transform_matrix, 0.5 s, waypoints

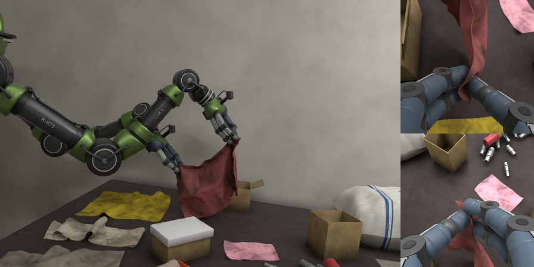R 737 -460 289, 25 -64 -73, -93 -37 1, 0, tips 0 -5 147, 12 5 148, -12 7 148. L 624 -316 160, 47 -53 -71, -74 -67 1, 0, tips 0 5 147, 12 -6 147, -12 -7 148. Camera 80 -1264 444, 55 83 -14, 84 -54 8
right matrix: 0.276 -0.928 0.249 0.737 -0.677 -0.371 -0.636 -0.460 0.683 0.007 -0.731 0.289; gripper: 0.000; thumb: 0.000 -0.005 0.147; index: 0.012 0.005 0.148; middle: -0.012 0.007 0.148
left matrix: 0.475 -0.743 0.472 0.624 -0.521 -0.670 -0.529 -0.316 0.709 0.005 -0.705 0.160; gripper: 0.000; thumb: 0.000 0.005 0.147; index: 0.012 -0.006 0.147; middle: -0.012 -0.007 0.148

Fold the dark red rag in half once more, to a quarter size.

right matrix: 0.550 -0.746 0.375 0.783 -0.617 -0.666 -0.420 -0.476 0.563 0.000 -0.826 0.236; thumb: 0.000 0.007 0.141; index: 0.012 -0.006 0.143; middle: -0.012 -0.002 0.144
left matrix: 0.649 -0.711 0.272 0.618 -0.651 -0.704 -0.284 -0.308 0.393 0.007 -0.919 0.215; thumb: 0.000 -0.007 0.141; index: 0.012 0.002 0.144; middle: -0.012 0.004 0.144
